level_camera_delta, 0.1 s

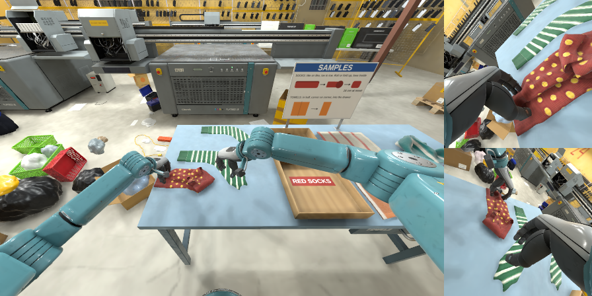R 20 451 365, 0 100 0, -71 0 70, 36, tips 15 21 125, 21 72 125, 4 72 125. L -257 548 418, 0 100 0, 0 0 -100, 46, tips 15 -17 125, 21 -77 125, 4 -77 125. Base. Head 0 42. Camera 1384, 0 67 74, 100 0 0

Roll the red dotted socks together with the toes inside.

R500500500500500500501t500500500i500500500m500501500 L500494500500500500501t500500500i500500500m500500500 E501499
